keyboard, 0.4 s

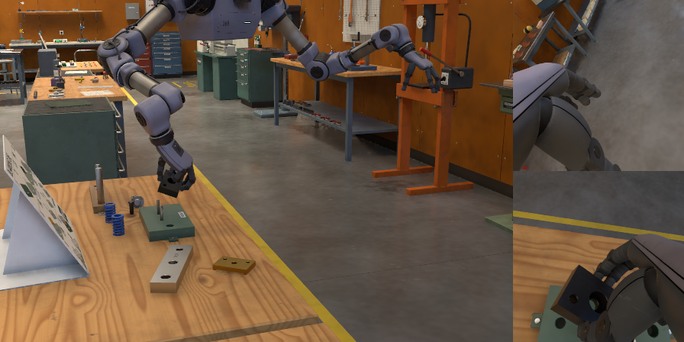R -243 452 1679, -34 88 33, 94 35 1, 50, tips 15 15 124, 23 80 125, 5 80 126, -12 43 56, -28 40 51. L 595 279 2292, 0 100 0, -80 0 59, 96, tips 15 12 123, 26 -105 124, 5 -106 125, -16 -106 122, -40 -102 103. Base. Camera 571, 0 25 97, 100 1 0

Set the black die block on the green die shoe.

R> a13 r1 s30 k9 q12 l15 x15 index 0 -1 0
